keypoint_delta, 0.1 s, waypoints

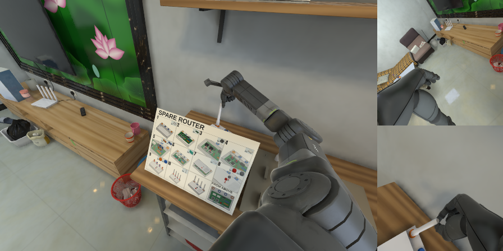R 194 460 698, 1 100 7, 26 -7 96, 0, tips 14 40 123, 16 55 124, 7 44 73, -10 41 66, -21 40 59. L -510 213 -122, 0 100 0, 76 0 -65, 96, tips 15 12 123, 21 -106 124, 4 -106 125, -13 -107 122, -28 -104 102. Base. Head -39 40. Camera 638, 1 66 75, 100 -1 0

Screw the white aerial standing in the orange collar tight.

R501500500497500493500499507t504491502i499508502m500500500r500500499l500500499 L500500499499501501500500502 B500500500 E503499
